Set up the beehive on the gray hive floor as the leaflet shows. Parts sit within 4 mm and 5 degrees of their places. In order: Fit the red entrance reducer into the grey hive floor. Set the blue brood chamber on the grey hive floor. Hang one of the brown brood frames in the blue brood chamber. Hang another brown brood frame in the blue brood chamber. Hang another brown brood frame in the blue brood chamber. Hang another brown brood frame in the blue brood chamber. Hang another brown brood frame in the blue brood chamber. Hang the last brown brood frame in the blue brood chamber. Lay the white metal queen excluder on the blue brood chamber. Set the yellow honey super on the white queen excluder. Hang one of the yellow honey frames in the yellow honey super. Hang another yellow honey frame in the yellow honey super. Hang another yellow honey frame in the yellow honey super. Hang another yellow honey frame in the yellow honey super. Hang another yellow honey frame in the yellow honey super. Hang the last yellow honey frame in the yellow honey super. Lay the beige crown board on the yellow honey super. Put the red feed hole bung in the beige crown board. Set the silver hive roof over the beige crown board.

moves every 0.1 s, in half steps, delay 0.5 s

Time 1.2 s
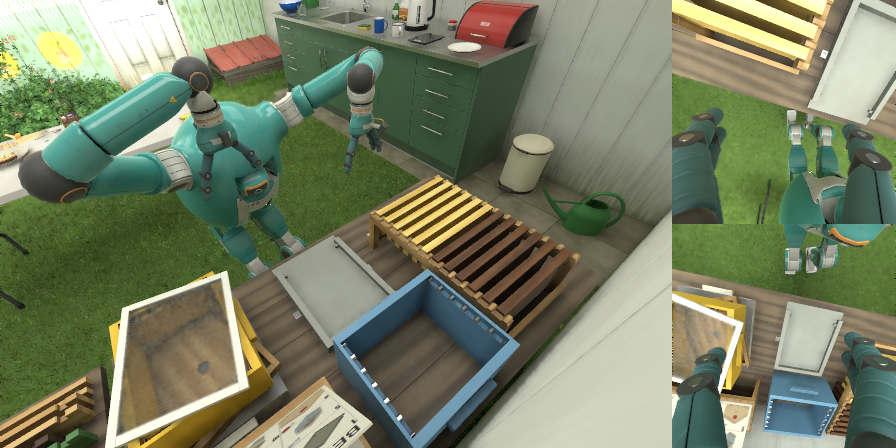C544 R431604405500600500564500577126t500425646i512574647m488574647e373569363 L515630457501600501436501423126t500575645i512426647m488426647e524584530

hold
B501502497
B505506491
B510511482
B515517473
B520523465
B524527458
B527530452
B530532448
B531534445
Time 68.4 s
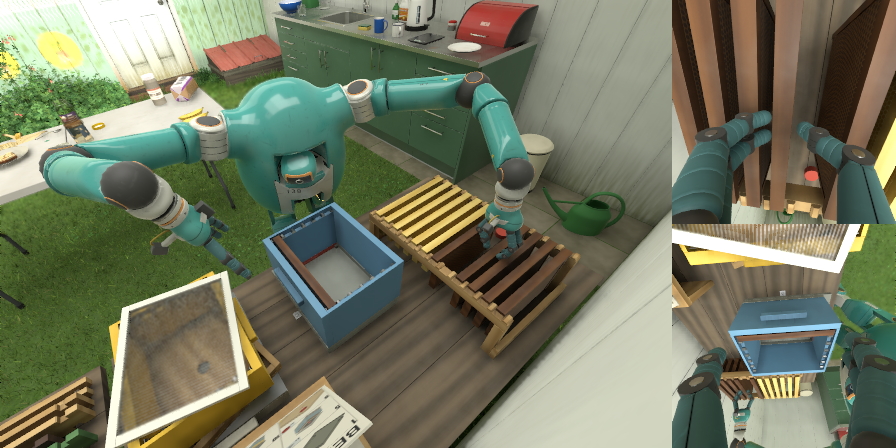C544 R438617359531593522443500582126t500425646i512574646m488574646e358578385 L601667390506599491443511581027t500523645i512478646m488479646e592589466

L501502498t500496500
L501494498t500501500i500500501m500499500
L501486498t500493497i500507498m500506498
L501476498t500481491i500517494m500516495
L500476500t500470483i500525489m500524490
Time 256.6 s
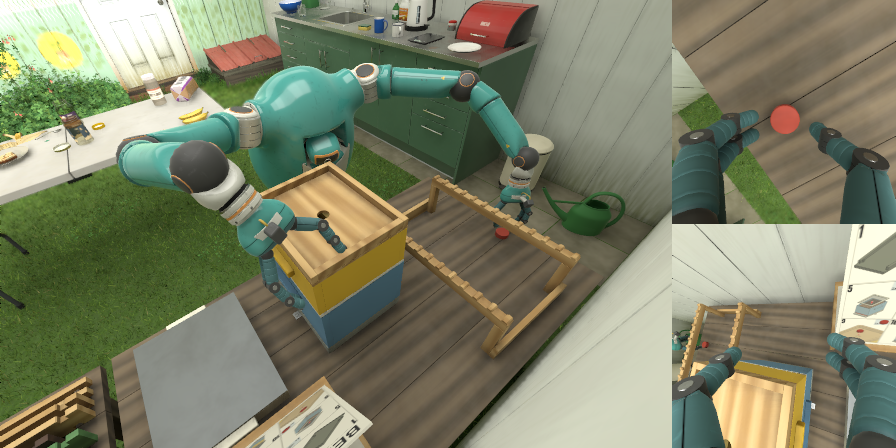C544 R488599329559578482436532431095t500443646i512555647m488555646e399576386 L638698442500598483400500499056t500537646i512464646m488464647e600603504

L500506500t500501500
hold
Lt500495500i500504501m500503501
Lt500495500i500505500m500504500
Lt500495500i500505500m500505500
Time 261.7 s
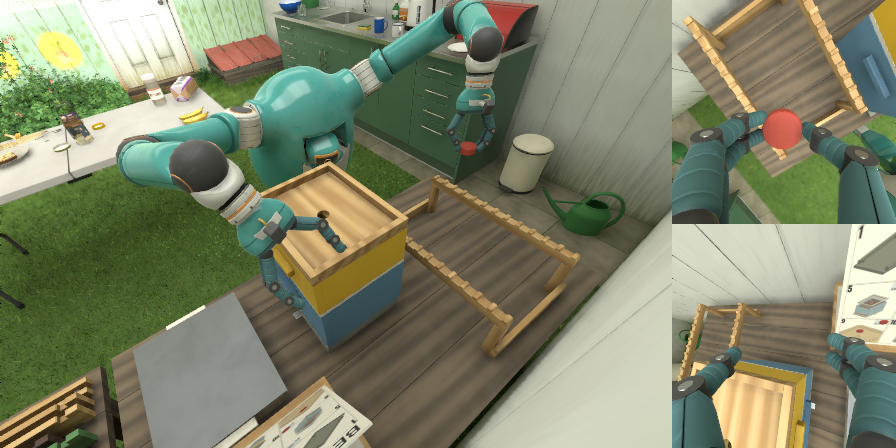C544 R488599329559578482436532431095t500443646i512555647m488555646e399577386 L580613434501598482400501501036t500526645i512474646m488473646e588553517

L400500459e448476437
L398500458e444482433
L400502459e441488434
L400500459500500500500e435490435
L399498461e431492437
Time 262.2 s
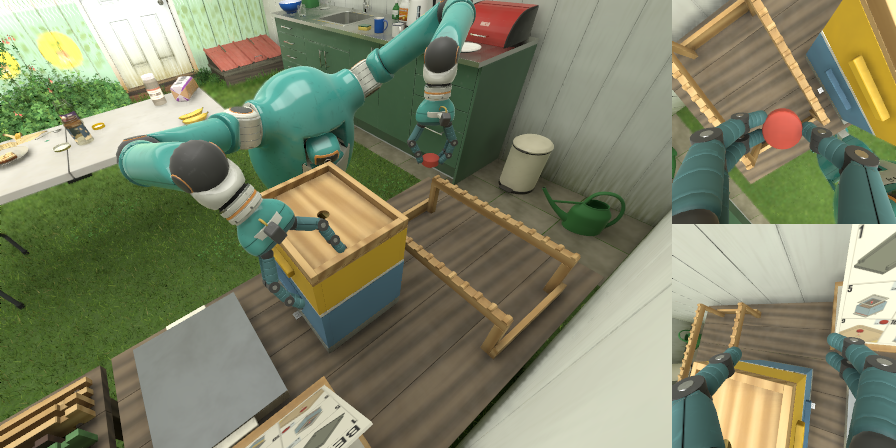C544 R488599329559579482436532431095t500443646i512555647m488555646e399577386 L552613423500598483400500501036t500526645i512474646m488473646e579546500

L397500460e427496439
L398500458e425502443
L400502459e421506445
L400500459e418510450
L401500460e417514454
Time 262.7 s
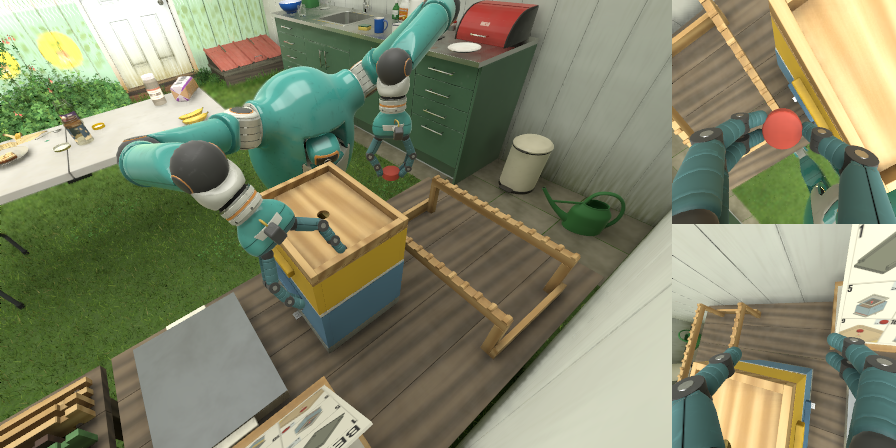C544 R488599329559578482436532431095t500443646i512555647m488555646e399577386 L525613412500599483400500500036t500526645i512474646m488473646e562543482

L416506468e427520461
L434508473e442518471
L461520483e465516481
L481524492
L494522498
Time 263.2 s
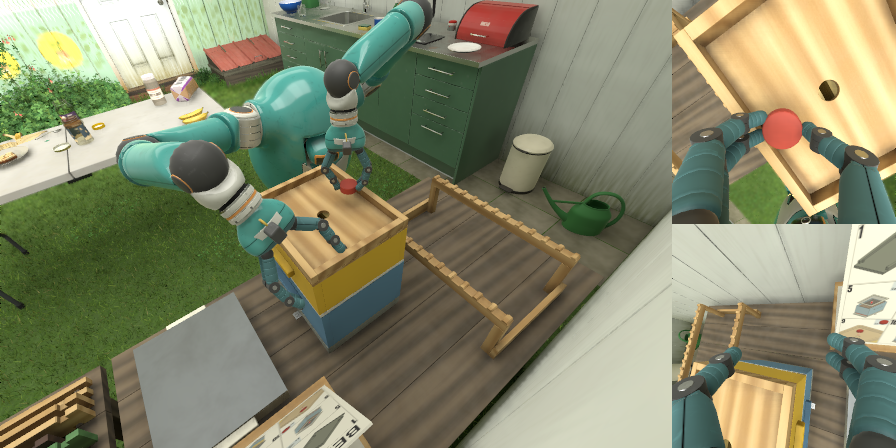C544 R488599329559578482436532431095t500443646i512555647m488555646e399577386 L497613400500599483400500500036t500526645i512474646m488473646e540545467

L498508499
hold
hold
hold
L504502493
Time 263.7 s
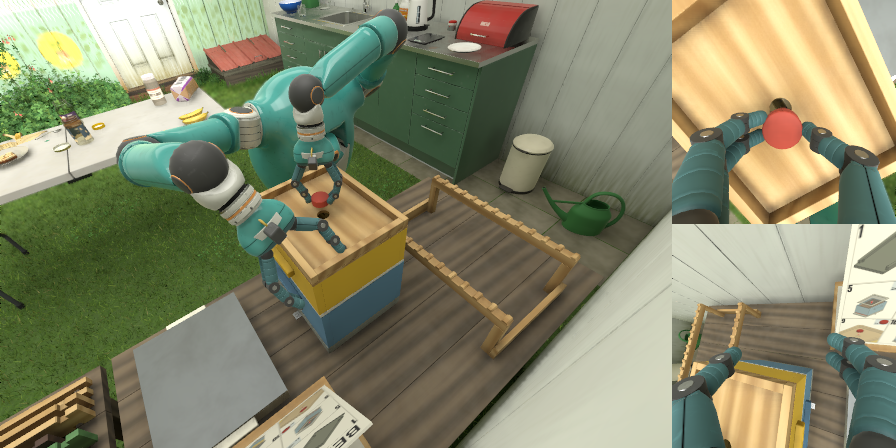C544 R488599329559579482436532431095t500443646i512555647m488555646e399577386 L484618395500598483400500500036t500526645i512474646m488473646e531549462

L506502487503500499500
L506504484
L504504486
L502504489
L503506492501500498500
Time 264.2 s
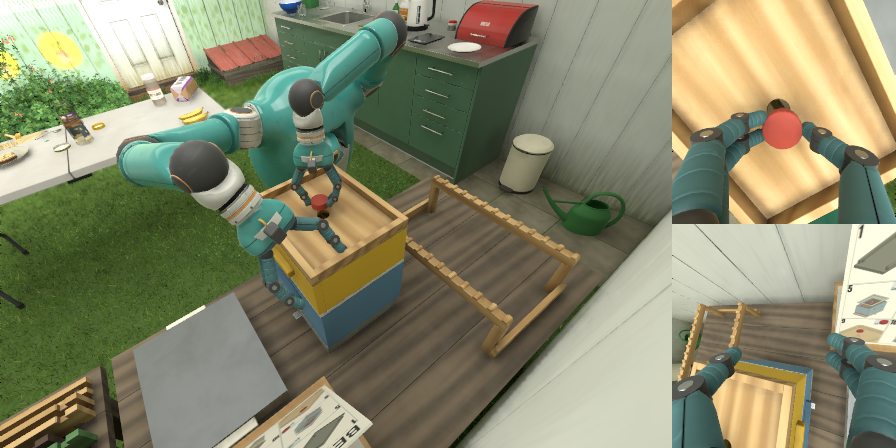C544 R488599329559578482436532431095t500443646i512555647m488555646e399577386 L485618395500598482400500501036t500526645i512474646m488473646e531549462

hold
L501502498
hold
L500500500
hold
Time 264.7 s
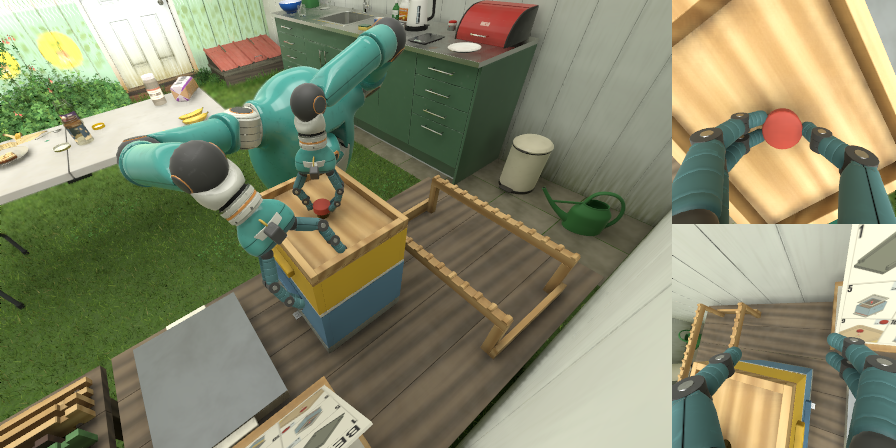C544 R488599329559578482436532431095t500443646i512555647m488555646e399577386 L486619391501599484400501501036t500526645i512474646m488473646e529552460

hold
L500506500
L499512502
L499516502
L500514500
L500508500
L500504500
hold
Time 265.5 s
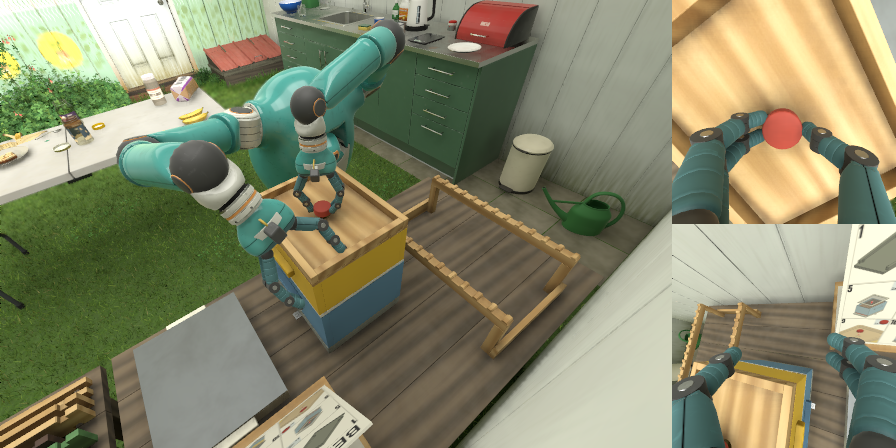C544 R488599329559578482436532431095t500443646i512555647m488555646e399577386 L486621391501599484400501501036t500526645i512474646m488473646e529553460

L500502500502500501500
hold
R500500500
Lt500492498i500506499m500507499
Lt500497500i500502500m500502500
L498500499t500501500i500499500m500499500
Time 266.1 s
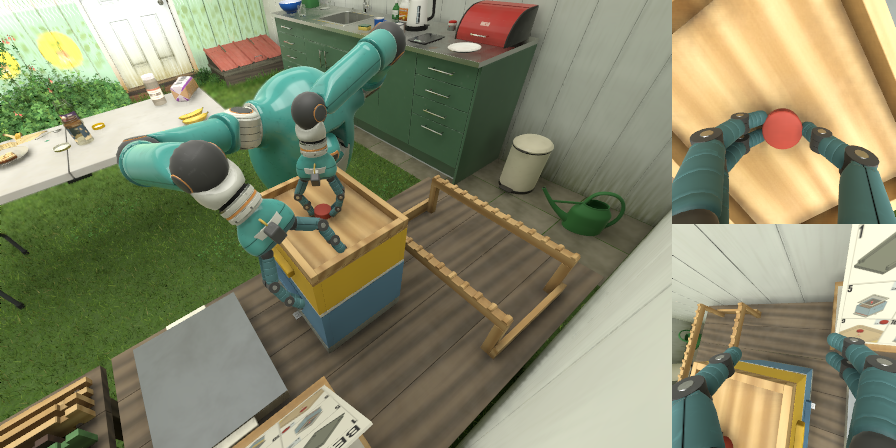C544 R488599329559578482436532431095t500443646i512555647m488555646e399577386 L486623391501599484400501501036t500527645i512474646m488473646e530554459

Lt500502500i500498500m500498500
L500500500t500503500i500497500m500496500
Lt500504500i500496500m500495500
hold
Lm500496500
hold
